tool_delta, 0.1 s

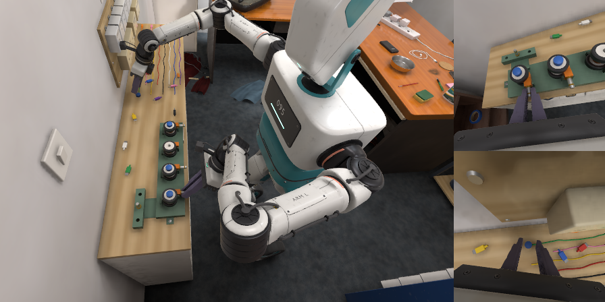R -332 749 843, -37 93 5, 13 0 99, 35. L -61 757 347, -56 80 -21, -12 17 98, 10. Base. Camera 1617, 9 82 57, 99 -10 0

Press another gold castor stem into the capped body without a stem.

R498500505 L501500501500499500490 B500500500
